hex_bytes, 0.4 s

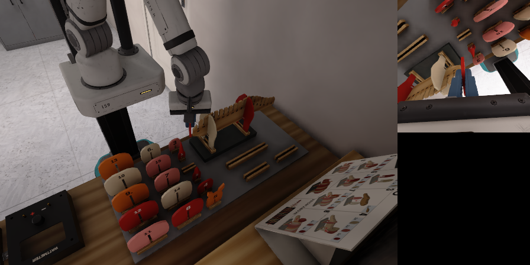R -15 490 479, -1 99 17, -100 0 -9, 5. Base. Camera 1495, 2 74 67, 100 -3 0

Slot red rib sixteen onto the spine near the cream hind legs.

6AA6C977D76B7F4495FFF800800800
